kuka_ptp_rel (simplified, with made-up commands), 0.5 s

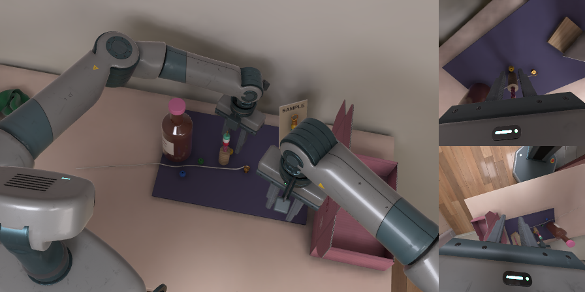R joints 118 52 -91 131 -63 95 -100, 417 -236 415, 0 0 -100, 0 100 0, 36. L joints 83 6 -108 63 99 -74 56, 662 4 60, -14 0 -99, 1 -100 0, 36. Torso joints 763. Base. Camera -25 -303 1411, 43 22 -88, 55 -83 7

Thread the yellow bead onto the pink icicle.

R: PTP_REL {A1 0.02, A2 0.00, A3 0.01, A4 -0.06, A5 0.03, A6 0.03, A7 -0.04}
L: PTP_REL {A1 -0.38, A2 -0.20, A3 -0.23, A4 -0.65, A5 -0.02, A6 0.33, A7 -0.40}
